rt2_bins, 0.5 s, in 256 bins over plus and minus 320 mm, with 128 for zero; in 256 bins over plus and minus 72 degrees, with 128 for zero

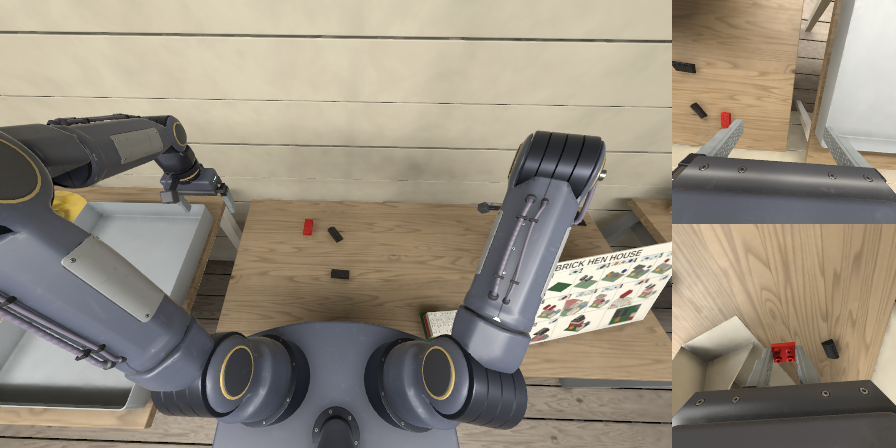R 460 -532 145, -6 -29 -95, 98 -19 0, 31. L 436 346 307, 0 0 -100, 0 100 0, 110. Base. Camera 42 4 836, 55 1 -83, 2 -100 0

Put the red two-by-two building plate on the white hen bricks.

0 128 127 127 129 128 127 255 129 127 128 128 128 128 0 124 136 128
